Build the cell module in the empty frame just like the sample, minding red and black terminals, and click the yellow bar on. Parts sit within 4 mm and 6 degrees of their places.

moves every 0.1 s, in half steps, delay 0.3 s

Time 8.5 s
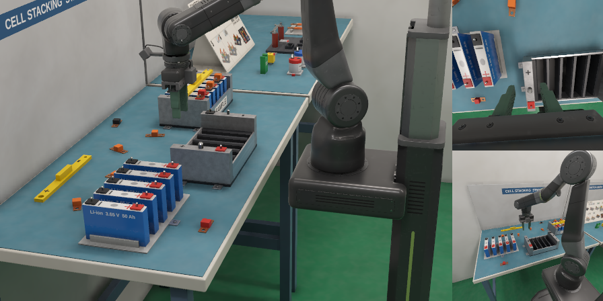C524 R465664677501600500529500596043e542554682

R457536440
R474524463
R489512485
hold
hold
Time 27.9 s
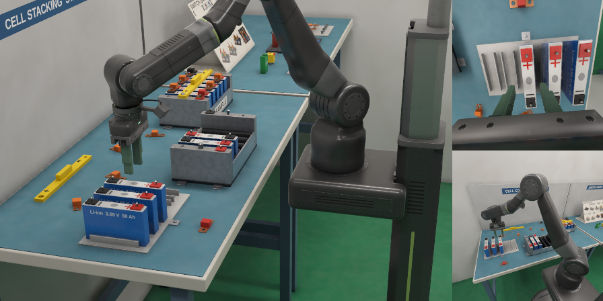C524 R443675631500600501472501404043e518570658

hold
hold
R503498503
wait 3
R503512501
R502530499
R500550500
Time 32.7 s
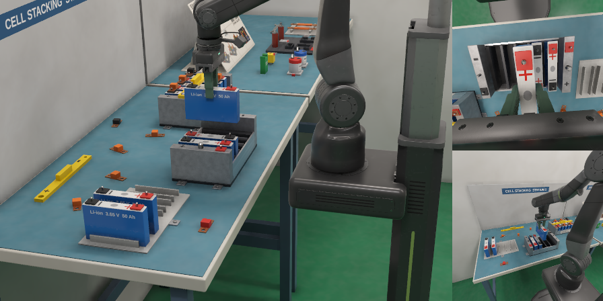C524 R490658708500600500471500404027e566550691

hold
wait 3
R499496498
hold
hold
R500494500
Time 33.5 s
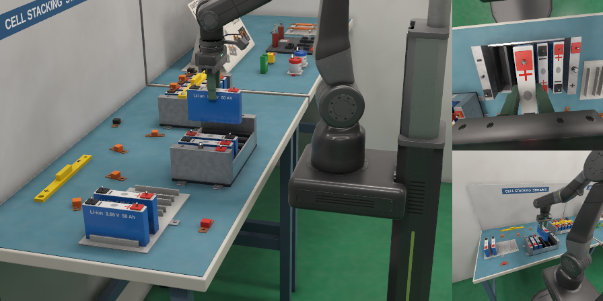C524 R490659709500600500471500404027e565550691

hold
R500496500
R502510499
R502530499
R502558499
R503574501
R503568501
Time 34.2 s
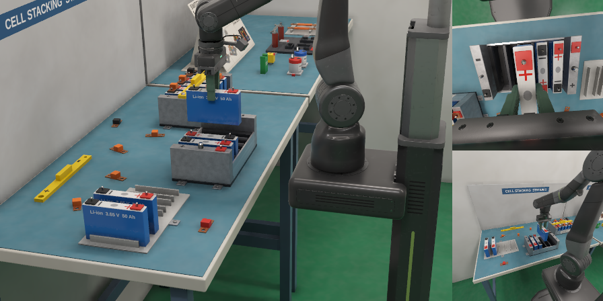C524 R490662709500600500471500404027e562550691

R502552499
R502550499
R500556500
R500546500
R502526499
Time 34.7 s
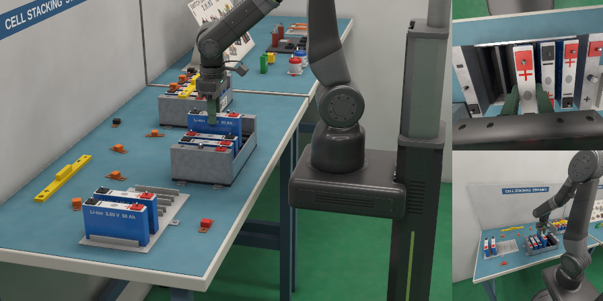C524 R490678709500600500471500404027e550552691

R503508501
hold
R502498499
hold
R502502499500500500510
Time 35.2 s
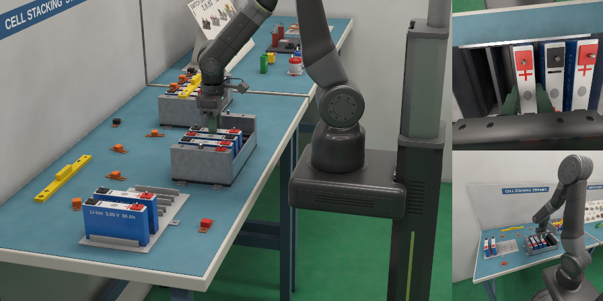C524 R490689709500600500471500404027e540554692

R502502499500500500505
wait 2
R502500499
R502486499
R500466500
R500442500
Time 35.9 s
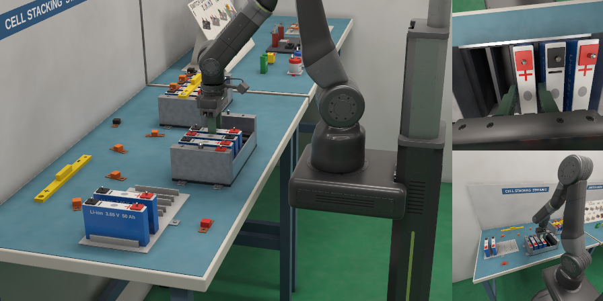C524 R490689709500600500471500404032e539554692

R500430494500500500511
R486438471
R470458445
R453476420
R445486400
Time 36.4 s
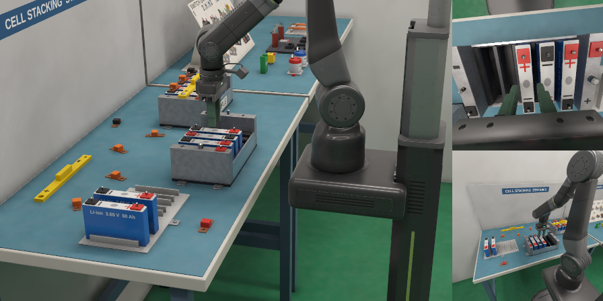C524 R489677708500600500471500404032e550552691

R441492390
R440496389
R438498389
R438500389
R439502391
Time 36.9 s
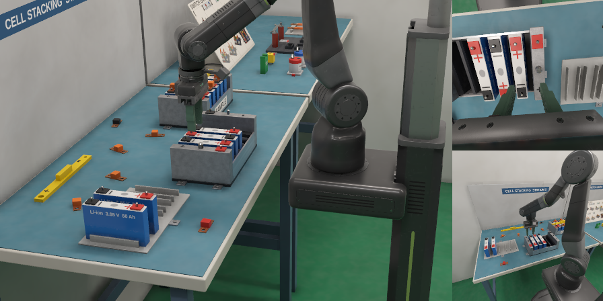C524 R476672684500600501471501404043e547552685

R439502391
R438502389
R439502391
R439504391
R442504392
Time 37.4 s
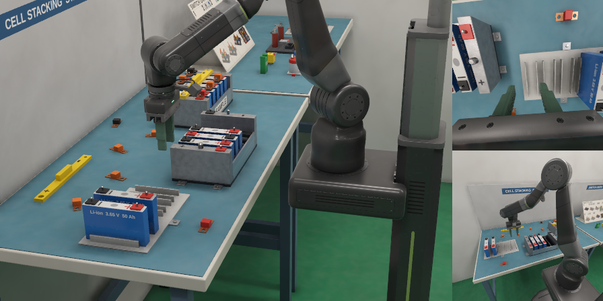C524 R458672651500600501471501404043e531560670

R444506398
R450508408
R464510435
R480510463
R492506486
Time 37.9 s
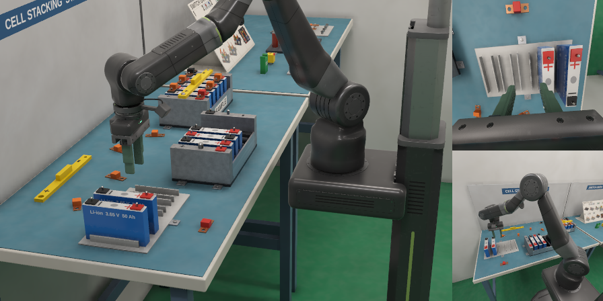C524 R442674623501600501471501404043e518572654

hold
hold
R503498501
hold
hold
R503496503
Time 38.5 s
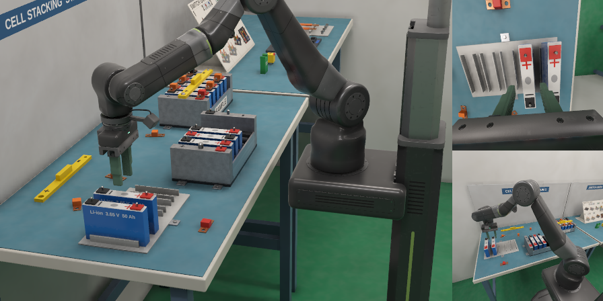C524 R439675617500600500471500404043e515575651

hold
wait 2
R502514499
R502530499
R502550499
R503560501
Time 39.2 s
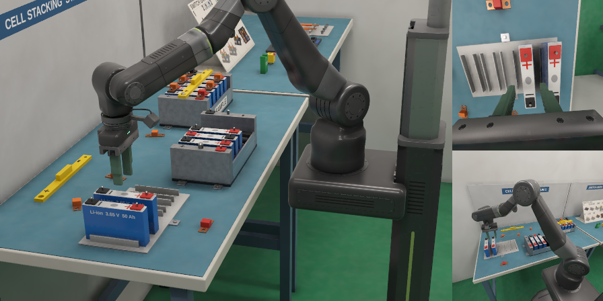C524 R439675617500600500471500404043e515575650

R503552501
R503534501
R503514501
hold
hold
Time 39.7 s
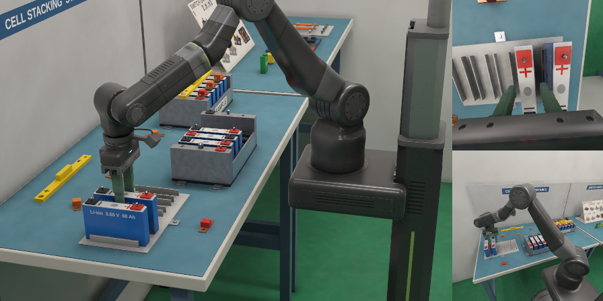C524 R439688617500600500471501404043e511579648

R503498501500500500460
R501498502500500500460
R501498502500500500460
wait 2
R503498501500500500473
R503496501
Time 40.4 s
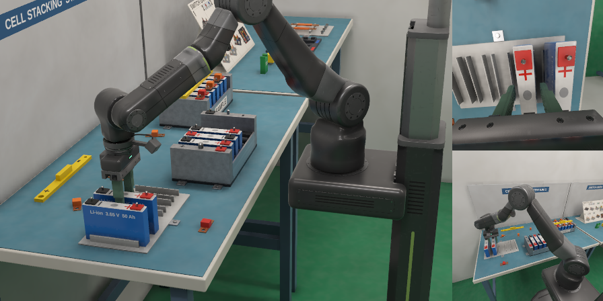C524 R439690617500600500471500404032e510580647

R503480501
R503458501
R502418499499500503500
R503388503
R507394512499506503500
R515420526500516500500
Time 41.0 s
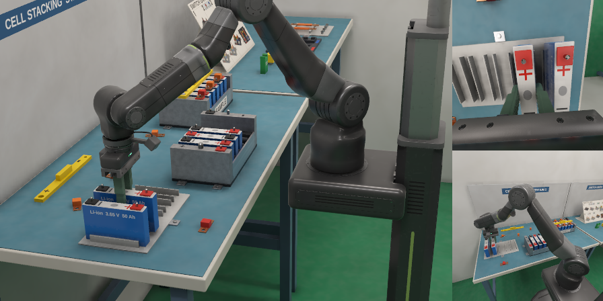C524 R439685617501600501471501404027e513577649

R531446558500536500500
R548458588500560500500
R558466608500578500500
R561472609500590500500
R558480606500594500500
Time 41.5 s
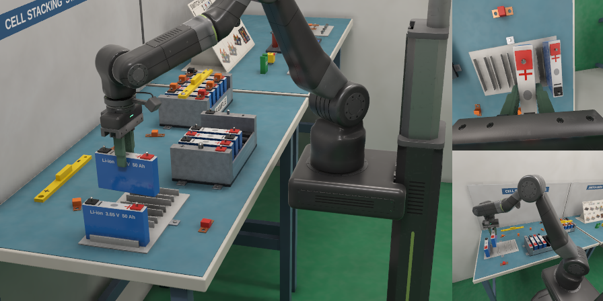C524 R444665626500600500453500412027e524566660

R555482600500594500500
R553484595500594500500
R552484593500594500500
R550484592499594498500
R549486590499594498500
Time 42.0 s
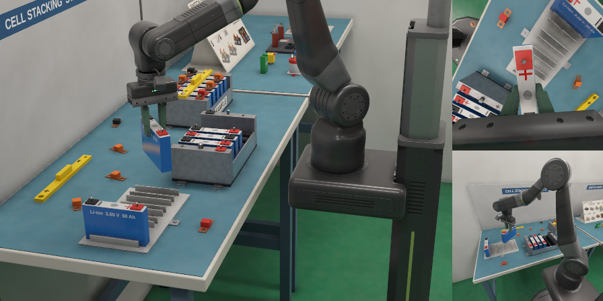C524 R458660654500600500403500476027e539556675

R549488590502594499500
R550488592502594499500
R550488594500596500500
R554488597500596500500
R556490602500594500500
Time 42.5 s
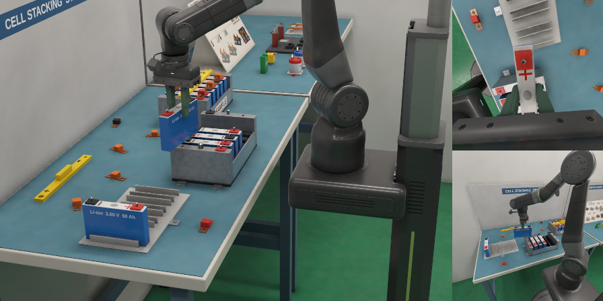C524 R470658675500600500415500553027e549552684

R558492606500592500500
R558496608502586499500
R554500603502576499500
R541506576500552500500
R524510546500528500500
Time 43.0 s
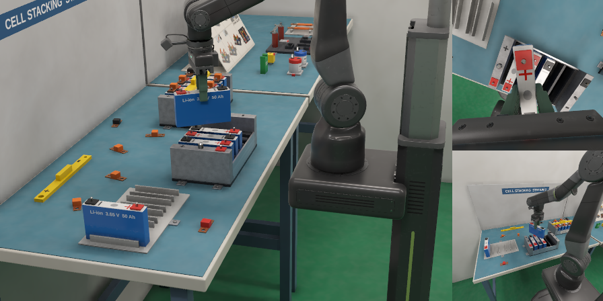C524 R486657705500600499495501600027e564550691

R510506519502512499500
hold
hold
R500494500
hold
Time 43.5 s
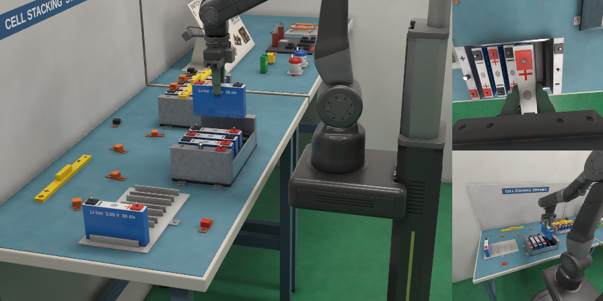C524 R493659719500600500529500596027e565550692

R500496500
hold
hold
R500494500
hold
hold
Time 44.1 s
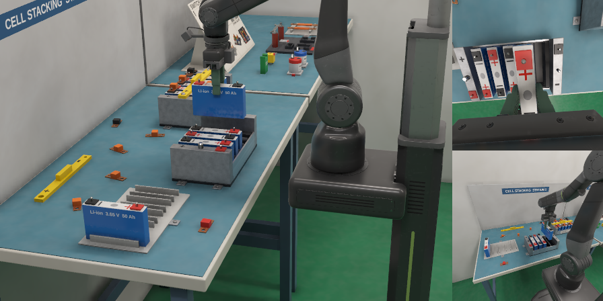C524 R493660719500600500529500596027e565550692

R502510499
R502532499498500501500
R502558499
R502574499
R502568499
R502554499
R502550499
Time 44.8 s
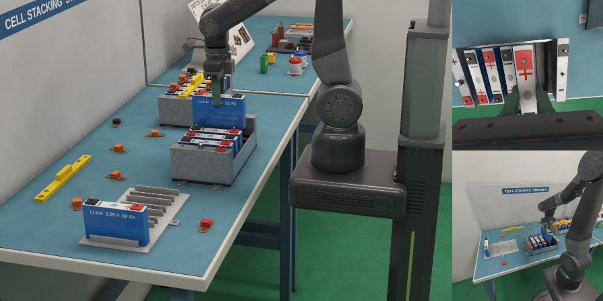C524 R493672719500600500529501596027e556551693

R500556500
R500546500
R502526499
R502508499
hold
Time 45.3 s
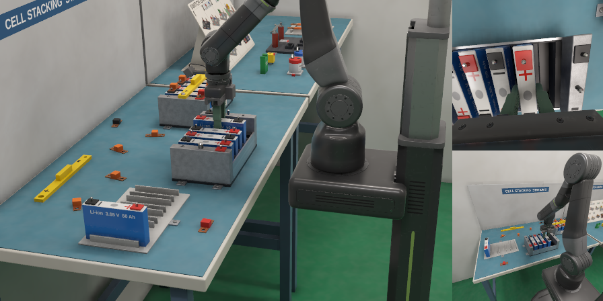C524 R493688719500600499529500596027e541554696

hold
R503502501500500500510
R503502501500500500505
hold
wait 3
R500490500
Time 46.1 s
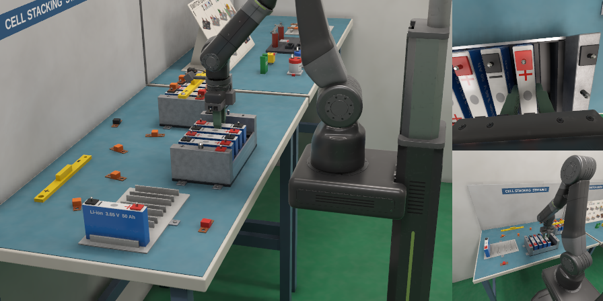C524 R493689719500600500529500596032e540554696

R500474500
R501452497
R500432494
R489432474500500500511
R473450446
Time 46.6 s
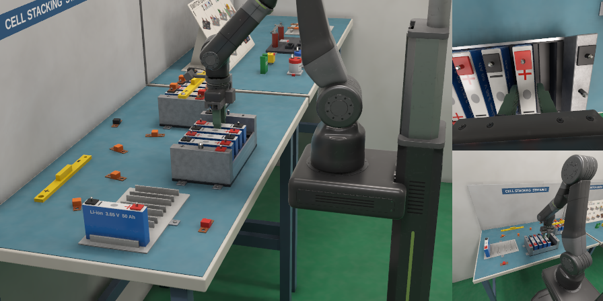C524 R493686719500600500529500596032e545553695

R458470416
R447482394
R442490383
R441496380
R440498378
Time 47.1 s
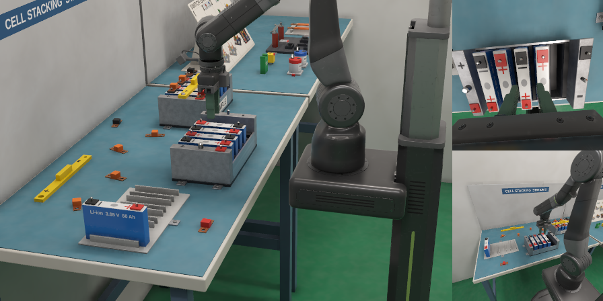C524 R486673706500600500529500596043e552551690

R438500379
R439500380
R441502380
R441502380
R441502380
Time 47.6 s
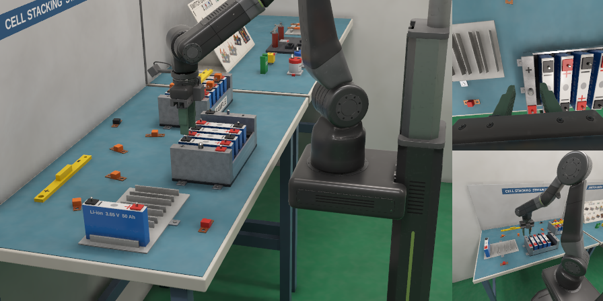C524 R470672674500600501529499596043e540555679

R439502380
R439504380
R439504380
R441504381
R443506385
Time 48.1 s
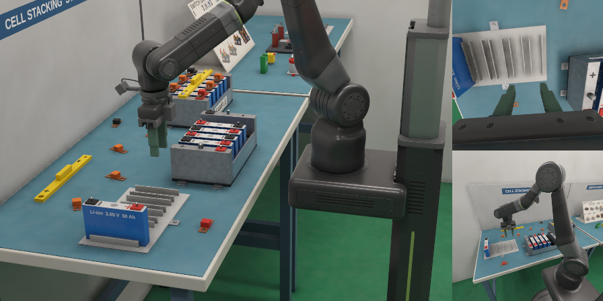C524 R456672644500600500529499596043e529561667

R444506389
R455508408
R471512441
R486510471
R496504491
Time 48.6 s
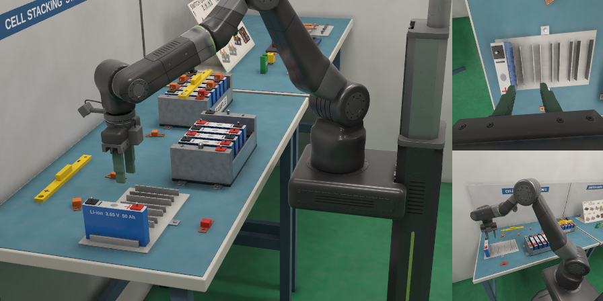C524 R438674610500600500529500596043e514579646

hold
hold
hold
hold
R503496503
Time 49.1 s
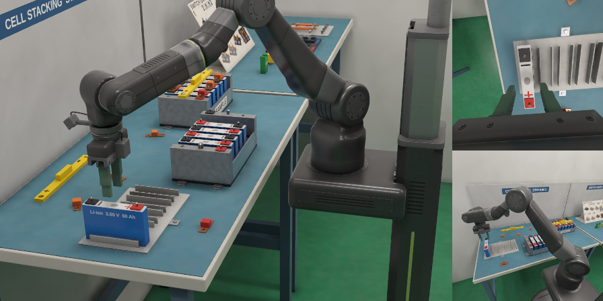C524 R435676604500600500529500596043e512582643

hold
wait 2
R503512501
R502530499
R502550499
R500560500
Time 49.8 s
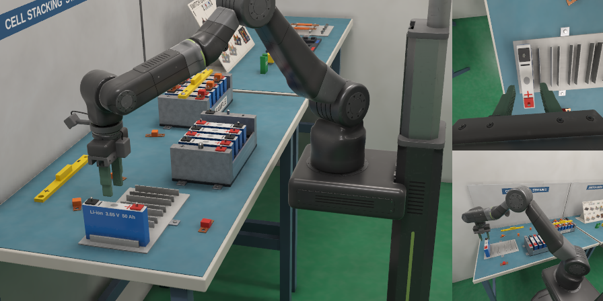C524 R435676604500600500529500596043e512582643

R501552502
R503534501
R503514501
R503502501
hold
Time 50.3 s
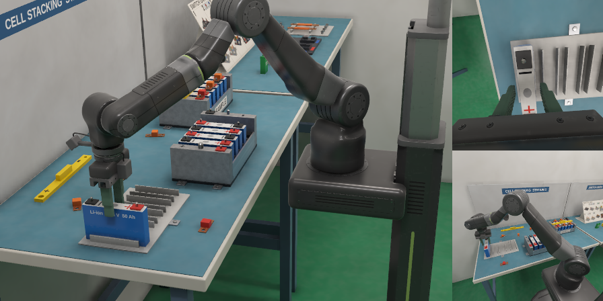C524 R435689604500600500529500596043e508586641

hold
R503498501500500500460
R503498501500500500460
R503498501500500500460
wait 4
R501498502500500500461
hold
hold
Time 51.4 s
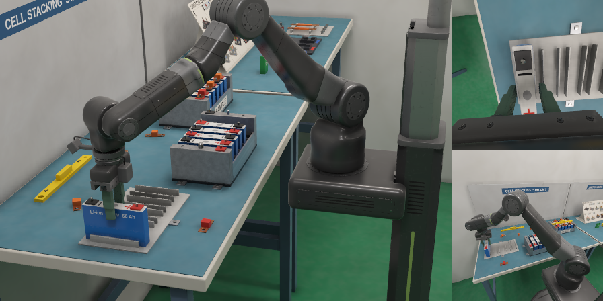C524 R435690604500600500529500596028e508587640

R501494502
R501480502
R503460501
R503424501
R503394503
R506400508
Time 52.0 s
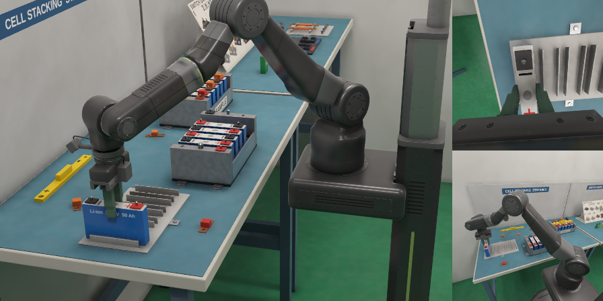C524 R435689604501600500529500596027e508587641

R510426519
R525454548
R540466579
R552472602
R558476612
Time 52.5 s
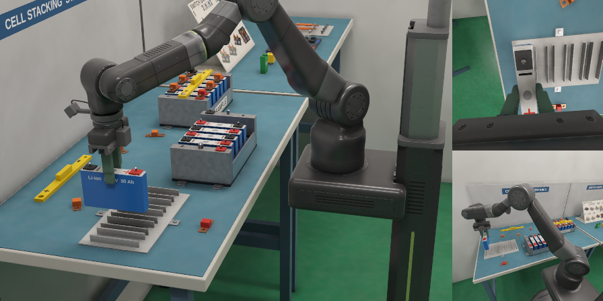C524 R437668609500600500529500596027e515576648

R560478616
R560480616
R558480617
R558480617
R558480617
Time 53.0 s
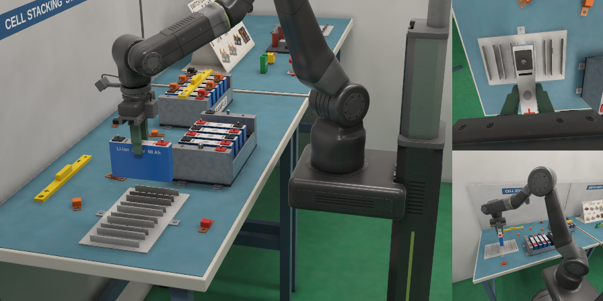C524 R452663638500600500529500596027e529562665

R560482616
R560482616
R558482617
R558484617
R558486617
